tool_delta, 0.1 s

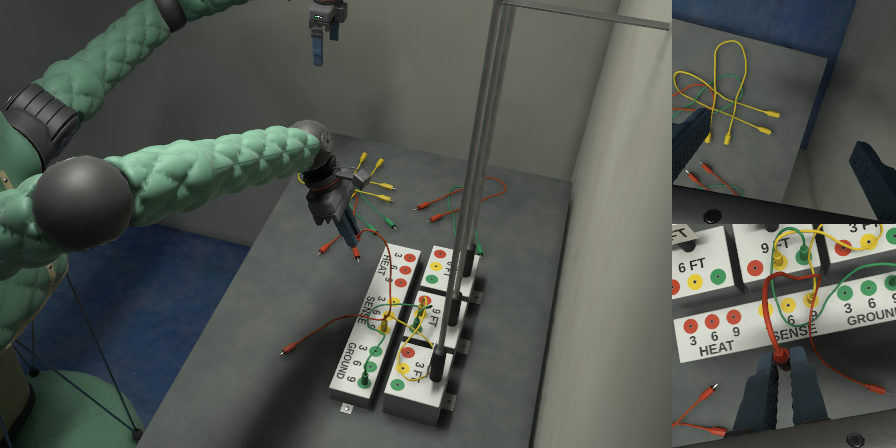R 46 1026 1082, 40 90 -15, -30 -2 -95, 11. L -9 947 1631, 0 100 0, 30 0 96, 110. Base. Camera 1249, 1 68 74, 100 -1 0

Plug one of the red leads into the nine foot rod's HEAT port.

R526479532501515501489 L500500500 B500500500
